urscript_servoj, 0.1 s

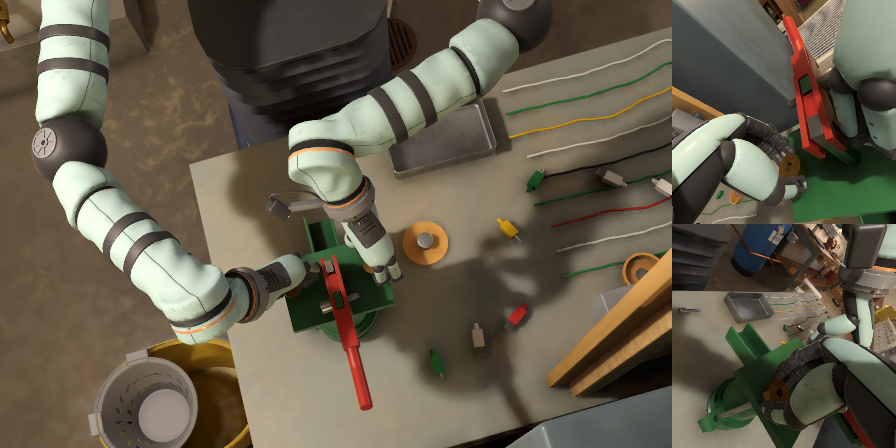R joints 81 37 -48 58 142 -110 -35, 571 -106 223, 0 0 -100, -30 96 0, 22, tips 13 23 104, 20 57 105, 5 58 105. L joints 95 28 -73 83 93 -116 137, 571 8 221, -1 -1 -100, -91 -41 1, 21, tips 14 -23 104, 20 -57 105, 5 -56 105. Torso joints 244. Base. Camera 879 -21 1303, -33 0 -94, 26 96 -9
servoj([1.4064, 0.6422, -0.8354, 1.0084, 2.4783, -1.9222, -0.6163]) # right
rq_move(186) # right
set_thumb([0.013, 0.023, 0.104]) # right
set_index([0.020, 0.057, 0.105]) # right
set_middle([0.005, 0.058, 0.105]) # right
servoj([1.6557, 0.4856, -1.2749, 1.4567, 1.6280, -2.0272, 2.3830]) # left
rq_move(190) # left
set_thumb([0.014, -0.023, 0.104]) # left
set_index([0.020, -0.057, 0.105]) # left
set_middle([0.005, -0.056, 0.105]) # left
set_torso([0.244])
set_base([0.000, 0.000, 0.0000])

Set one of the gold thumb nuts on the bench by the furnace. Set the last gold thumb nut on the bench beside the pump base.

servoj([1.4375, 0.6094, -0.8363, 0.9359, 2.5414, -2.0176, -0.6774]) # right
rq_move(232) # right
set_thumb([0.011, 0.025, 0.103]) # right
set_index([0.020, 0.055, 0.105]) # right
set_middle([0.005, 0.056, 0.104]) # right
servoj([1.6974, 0.4560, -1.3048, 1.4082, 1.7058, -2.1022, 2.5074]) # left
rq_move(235) # left
set_thumb([0.014, -0.028, 0.103]) # left
set_index([0.019, -0.054, 0.104]) # left
set_middle([0.006, -0.054, 0.104]) # left
set_base([0.000, 0.000, 0.0001])
